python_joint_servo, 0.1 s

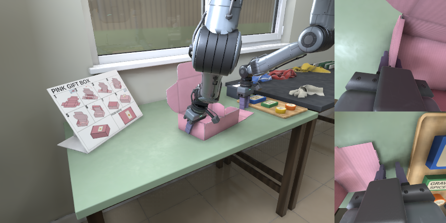R joints -5 -1 12 72 0 -68 -12, 359 -314 16, 0 0 -100, 1 -100 0, 30. L joints -3 19 -51 79 15 -47 44, 352 127 22, 40 2 -91, 5 -100 0, 14. Torso joints 658. Base. Camera -254 688 446, 75 -54 -37, -60 -80 -6
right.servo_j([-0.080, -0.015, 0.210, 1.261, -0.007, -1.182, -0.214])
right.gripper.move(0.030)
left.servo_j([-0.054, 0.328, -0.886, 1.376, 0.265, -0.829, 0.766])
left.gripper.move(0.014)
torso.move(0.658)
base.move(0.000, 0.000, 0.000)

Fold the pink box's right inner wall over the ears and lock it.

right.servo_j([-0.087, -0.020, 0.188, 1.261, 0.008, -1.175, -0.207])
left.servo_j([-0.053, 0.326, -0.911, 1.339, 0.300, -0.784, 0.764])
left.gripper.move(0.010)
